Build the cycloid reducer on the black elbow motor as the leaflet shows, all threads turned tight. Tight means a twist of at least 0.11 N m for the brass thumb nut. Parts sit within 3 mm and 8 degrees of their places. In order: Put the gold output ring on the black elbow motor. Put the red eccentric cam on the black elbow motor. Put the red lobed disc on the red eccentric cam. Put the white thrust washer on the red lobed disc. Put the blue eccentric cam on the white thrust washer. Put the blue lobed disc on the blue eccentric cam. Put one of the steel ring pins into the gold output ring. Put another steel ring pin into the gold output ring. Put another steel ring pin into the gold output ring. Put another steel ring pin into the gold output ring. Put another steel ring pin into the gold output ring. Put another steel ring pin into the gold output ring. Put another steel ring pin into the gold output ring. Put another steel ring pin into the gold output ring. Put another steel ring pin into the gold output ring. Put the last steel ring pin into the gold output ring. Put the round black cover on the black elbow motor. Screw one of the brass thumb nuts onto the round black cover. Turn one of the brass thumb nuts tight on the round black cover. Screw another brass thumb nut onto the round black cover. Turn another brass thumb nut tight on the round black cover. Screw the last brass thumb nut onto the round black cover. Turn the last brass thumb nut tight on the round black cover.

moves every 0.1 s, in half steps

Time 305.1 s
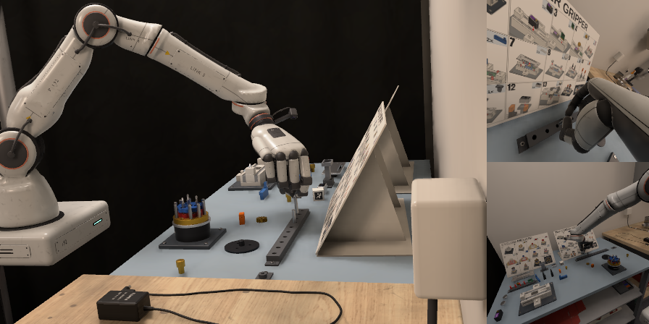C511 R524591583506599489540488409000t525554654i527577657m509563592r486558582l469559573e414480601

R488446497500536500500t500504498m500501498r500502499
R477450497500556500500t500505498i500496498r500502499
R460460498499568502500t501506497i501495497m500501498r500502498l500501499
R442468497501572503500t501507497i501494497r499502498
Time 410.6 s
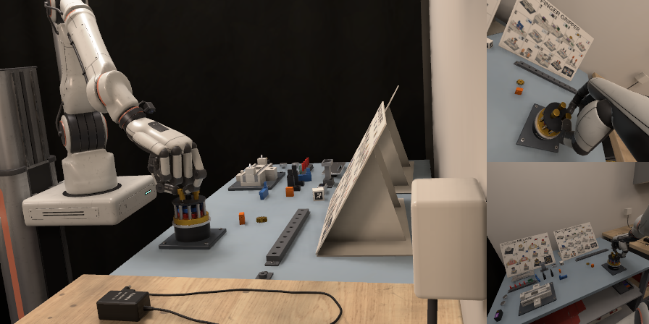C511 R457580566506600497587493452002t524549654i526582657m509563592r486559582l469559574e383460655

R499500502
hold
hold
R499500502
R499504502500502500500
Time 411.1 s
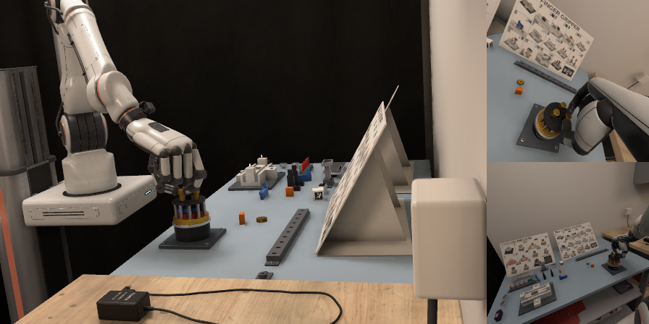C511 R457580566506600497587493452002t524549654i525583657m509563592r486559582l469559574e383460655

R499504502500516500500
R498502504500532500500
R497502503500538500500
R498502504500530500500
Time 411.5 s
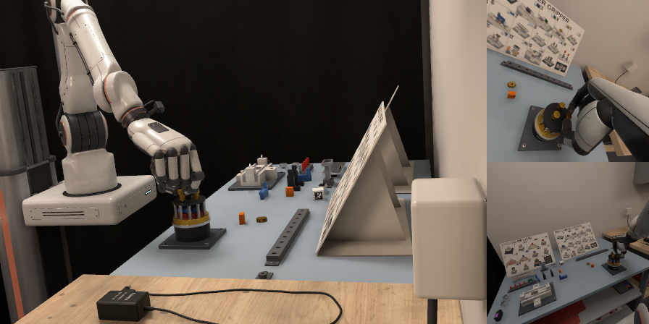C511 R457581566506600497576493436002t524549654i526583656m509563592r486559582l469559574e382459658

R499502502500518500500
R499502502499514502500
R499502502499514502500
R499502502500514500500
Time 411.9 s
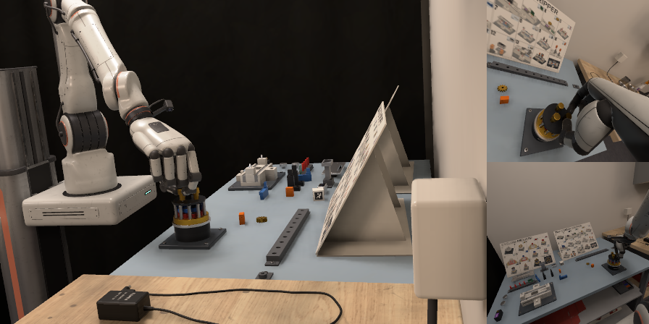C511 R457580567505600496567493426002t524549654i526582656m509563592r486559582l469559574e381459660

R497502501500514500500
R499502502499512502500
R499502502499512502500
R499502502500514500500
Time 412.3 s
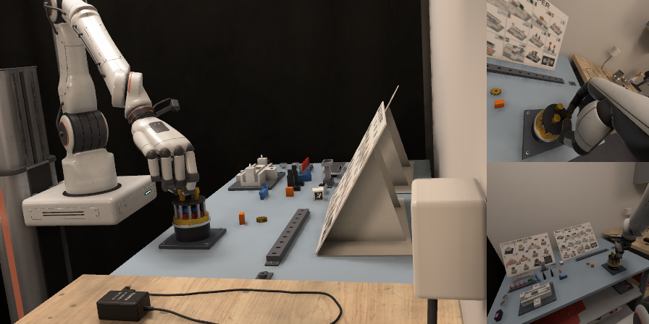C511 R457580567505600496560494420002t524549654i526582656m509563592r486559582l469559574e380459661

R498502504500514500500
R499502502500514500500
R497502501500514500500
R497502501499514502500
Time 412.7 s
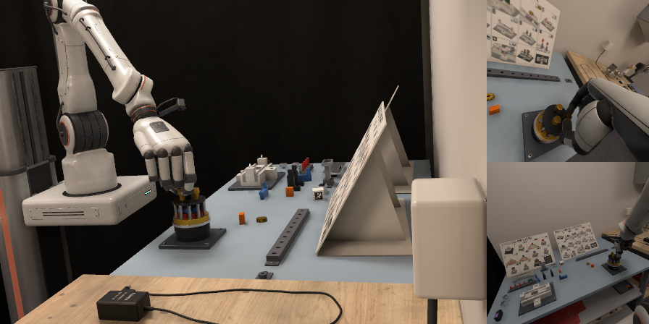C511 R457580567505600495551493414002t524549654i526583656m509563592r486559582l469559574e380459662

R499502502499514502500
R499502502500516500500
R499502502500516500500
R499502502499514502500
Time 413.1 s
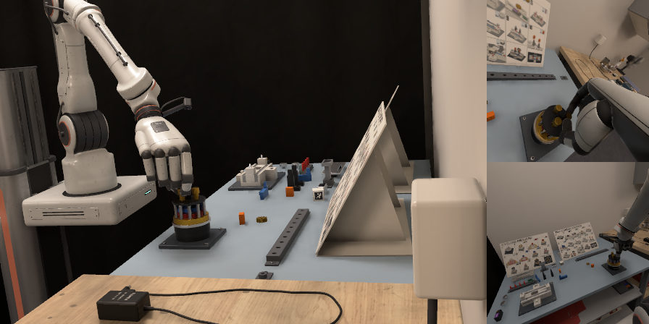C511 R457580567505600495541494409002t524549654i526583656m509563592r486559582l469559574e380459661

R499500502499512502500
hold
hold
Rt502503499i501497499r500501499
Rt501501500i500499500
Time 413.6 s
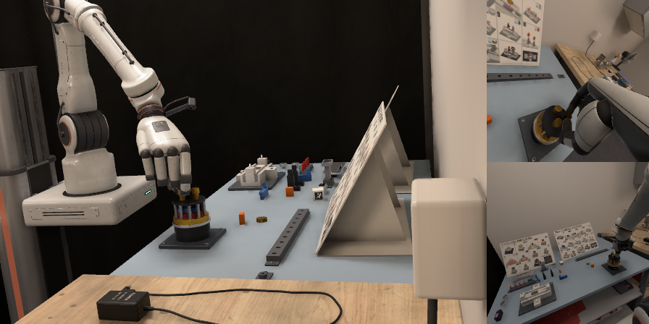C511 R457580567504600495537494407002t524549654i526583656m509563592r486560582l469559574e380459661

Rt500499500i500501500r500499500
R499502502500494500500r500499500
R499500502500484500500t500499500i500501500
R500498500499480502500t500499500
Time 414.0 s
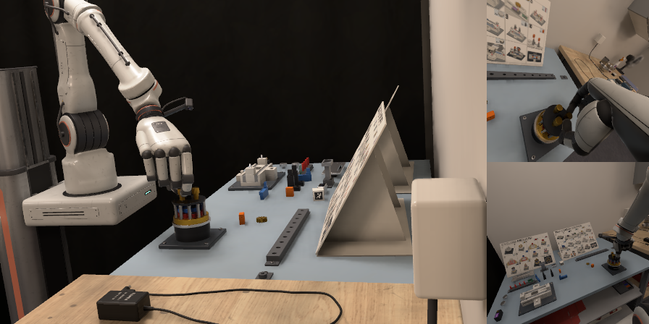C511 R457581567504600495544494410004t524548654i525585657m509563592r486559582l469559574e380459661

R500498500499478502500
R502498501499478502500t500500499
R500496500500482500500t500501500i500499499
R500498500500484500500
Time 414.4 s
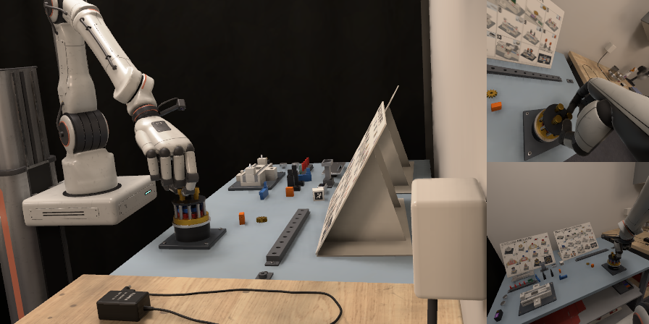C511 R457580567503600495556494418004t524548654i525585657m509563592r486559582l469559574e380459661

R498498499500484500500
R500498500501486498500
R500498500501486498500l499500500
R500500500500484500500
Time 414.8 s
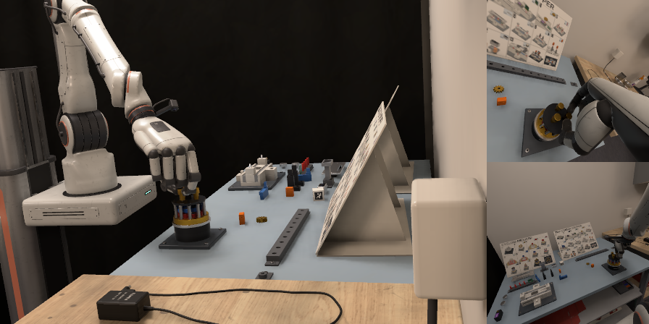C511 R457580567503600495565494424004t524548654i525585656m509563592r486559582l469559574e380459661

R503498493500488500500i500499500
R509496478
R515496480
R520498504498498499500l501500500
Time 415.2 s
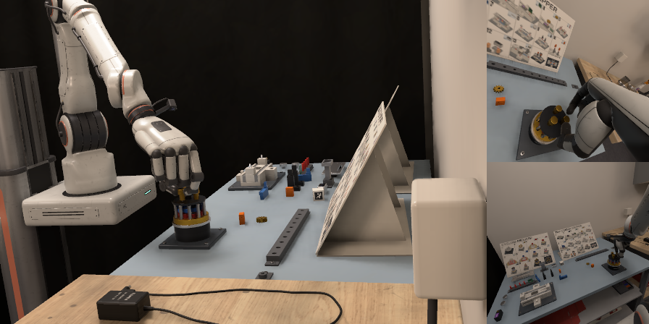C511 R458580565503600496568494427011t522541656i525584656m509563592r486559582l468559574e382459658

R515502526t501508497
R497504533t503510497
R476502525t503509497
R463502506
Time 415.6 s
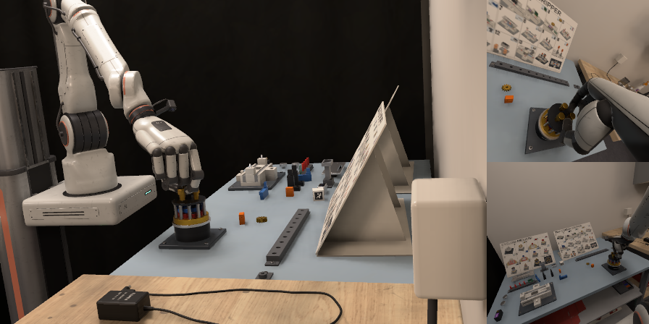C511 R457580570504600494569493428003t524551653i525588658m509563592r486559582l469559574e379459662

R466500483t501500500i500498499
R476502466t499497501
R500500465i501491496
R527498477m500500501r500500501l501500501
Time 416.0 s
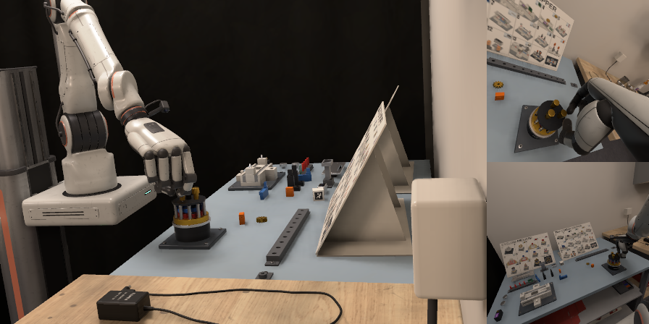C511 R455580563504600495569494428003t524549654i526584656m509563592r486559582l469559574e381459660

R538498497t500499501i500501500m500499507r500500505l500500503
R533498520t501499501m500499508l501497507
R519500536t505503500m500499507r500500505
R499504543t510506499
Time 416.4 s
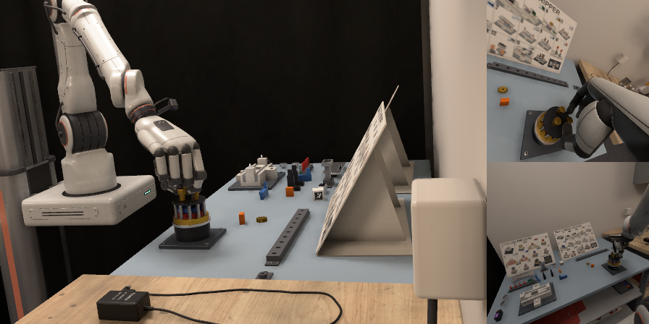C511 R459580568504600495569494428007t522545655i525585656m509562600r486559588l469556580e381459659

R477504527t508508498r500499502
R461502505t503503499r500499502
R466502483t500501500
R477502466t498499500i500493498
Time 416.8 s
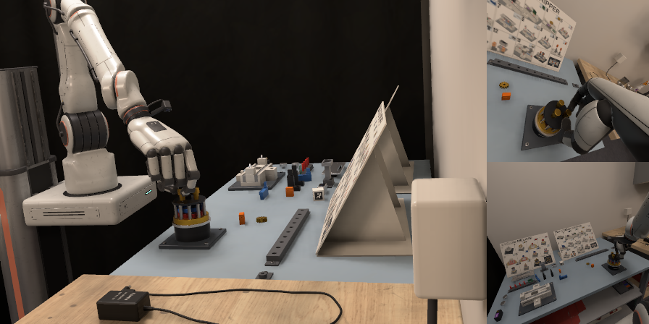C511 R454580567504600495569494428005t526550654i525590658m509562600r486558590l469556581e379459663

R500500465i501491497
R527496477t499498500m500500501
R538498497i500500501m499500503r500500502l501500502
R533498520i500501501r500500503
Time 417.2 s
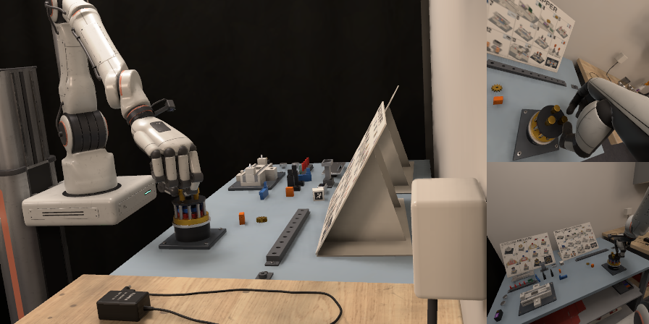C511 R458580563503600495569494428009t518542655i525584656m509561602r486558591l470556582e382460657

R517500536t505505500i500502501m500500503
R497504542l500500501
R477504527500502500500t506508498
R463502506
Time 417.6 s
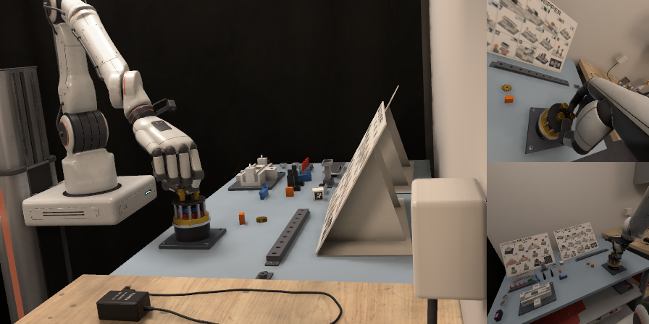C511 R457580570504600495568494427004t526549654i525589658m509561604r486558593l470556583e379459662

R466500483t501501500i500498499
R478502465t498499500
R500502465t498498501i500491497
R527498477
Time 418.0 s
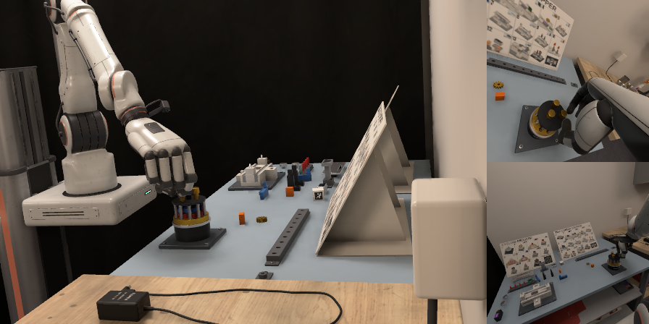C511 R455580563504600496568494427003t525549655i525585656m509561604r486558593l470556583e381459659

R537496496i500499500
R533498520i500501500m499501501r500500501l501500501
R517500536
R498504540t508508498
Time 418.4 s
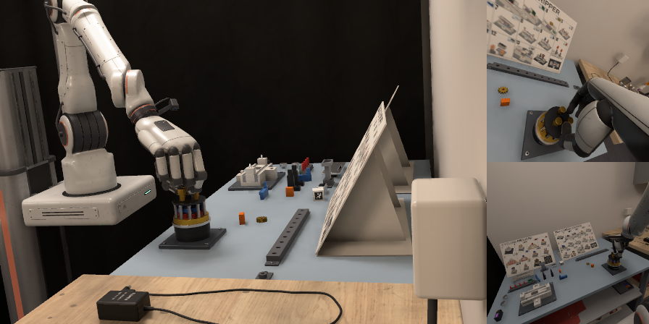C511 R459580568504600496569494427007t523545656i525586656m509562605r486558593l470556584e381459659

R476502525t506508497
R463502506t503503498
R466500483t501501500
R478502465t498498501i500494498
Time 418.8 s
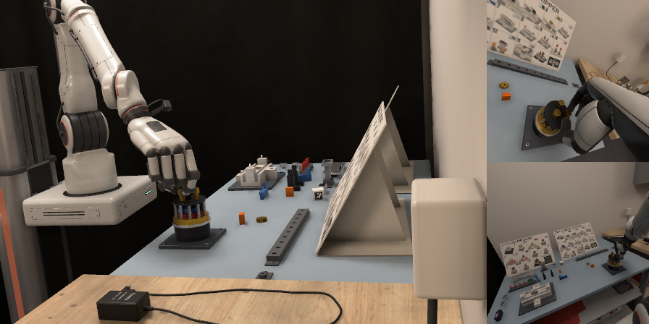C511 R454580567504600495569494427005t526550654i525590658m508562605r486558594l470556584e379459663

R490500467i501491497
R499498482i500496499
Ri500499500
hold
